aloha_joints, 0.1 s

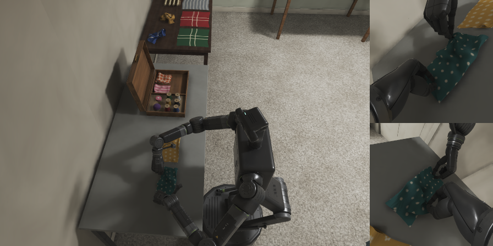R joints 60 16 -54 69 82 -80 -59, 516 -24 847, 0 -1 -100, -12 99 -1, 0, tips 15 40 122, 17 53 123, 7 45 63, -10 43 56, -22 42 51. L joints 54 48 -69 102 58 -49 26, 484 138 814, -9 -15 -98, -87 50 0, 0, tips 16 -37 123, 16 -57 125, 7 -44 73, -9 -41 64, -22 -40 58. Torso joints 290. Base. Camera 286 742 2336, 6 -62 -78, -100 -7 -2
[0.949, 0.832, -1.205, 1.781, 1.015, -0.858, 0.454, 0.00, 0.016, -0.037, 0.123, 0.016, -0.057, 0.125, 0.007, -0.044, 0.073, -0.009, -0.041, 0.064, -0.022, -0.040, 0.058, 1.043, 0.286, -0.935, 1.198, 1.431, -1.390, -1.023, 0.00, 0.015, 0.040, 0.122, 0.017, 0.053, 0.123, 0.007, 0.045, 0.063, -0.010, 0.043, 0.056, -0.022, 0.042, 0.051, 0.290, 0.000, 0.000, 0.000]

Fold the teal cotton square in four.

[0.946, 0.831, -1.207, 1.778, 1.013, -0.857, 0.453, 0.02, 0.015, -0.034, 0.124, 0.015, -0.059, 0.125, 0.007, -0.044, 0.072, -0.009, -0.041, 0.064, -0.021, -0.040, 0.058, 1.045, 0.286, -0.933, 1.199, 1.433, -1.394, -1.021, 0.00, 0.018, 0.062, 0.112, 0.021, 0.034, 0.114, 0.007, 0.044, 0.063, -0.010, 0.043, 0.056, -0.021, 0.042, 0.051, 0.290, 0.000, 0.000, 0.000]
